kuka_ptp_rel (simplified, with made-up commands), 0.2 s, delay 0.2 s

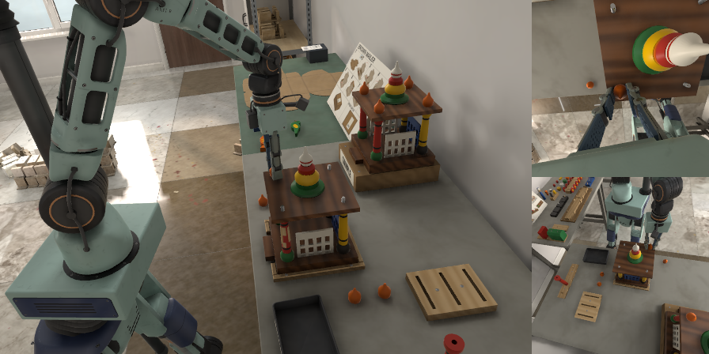R joints -20 21 26 110 -12 51 -149, 362 295 211, 1 0 -100, 36 -93 0, 26. Torso joints 404. Base. Camera 471 -565 765, -13 82 -55, 99 9 -10

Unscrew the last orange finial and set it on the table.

PTP_REL {A1 -4.05, A2 -0.76, A3 -4.69, A4 0.14, A5 2.03, A6 -0.22, A7 23.47}
GRIP(41.4)
